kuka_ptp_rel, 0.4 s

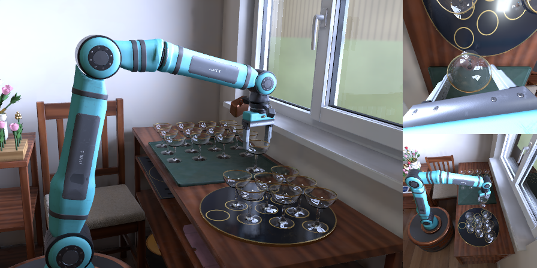R joints -38 6 97 0 76 -100, 576 404 917, 0 1 -100, -67 -74 0, 86. Base. Camera 743 -934 1295, -26 93 -25, 96 28 3

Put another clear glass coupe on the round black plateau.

PTP_REL {A1 6.70, A2 -3.45, A3 5.07, A4 -0.18, A5 -1.57, A6 2.75}
GRIP(82.0)
